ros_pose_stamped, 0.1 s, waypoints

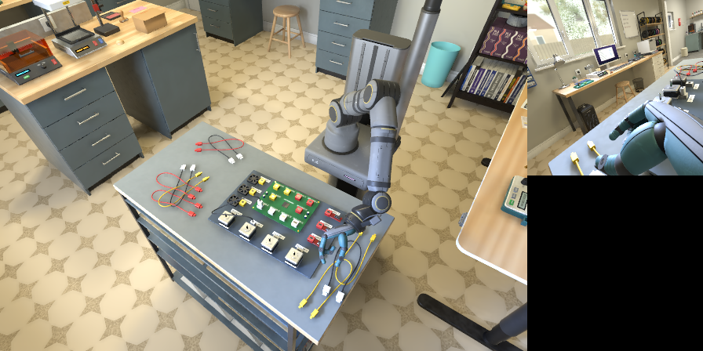R 584 255 944, 79 37 -49, 43 -91 0, 14, tips 12 21 105, 13 58 105, 5 37 62. Base. Camera 1006 405 1758, -51 -45 -73, -62 78 -5
pose: {position: {x: 0.5841, y: 0.2551, z: 0.9435}, orientation: {x: -0.841, y: -0.189, z: -0.495, w: 0.109}}
gripper: {position: 0.0139}
thumb: {thumb_x: 0.0124, thumb_y: 0.0208, thumb_z: 0.1048}
index: {index_x: 0.0129, index_y: 0.0580, index_z: 0.1050}
middle: {middle_x: 0.0053, middle_y: 0.0365, middle_z: 0.0625}
base: {forward: 0.0000, left: 0.0000, turn_left: 0.000}

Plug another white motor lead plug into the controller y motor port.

pose: {position: {x: 0.5742, y: 0.2675, z: 0.9083}, orientation: {x: -0.866, y: -0.073, z: -0.494, w: 0.042}}
thumb: {thumb_x: 0.0124, thumb_y: 0.0207, thumb_z: 0.1048}
index: {index_x: 0.0125, index_y: 0.0581, index_z: 0.1051}
middle: {middle_x: 0.0054, middle_y: 0.0372, middle_z: 0.0612}
base: {forward: 0.0001, left: 0.0009, turn_left: 0.000}
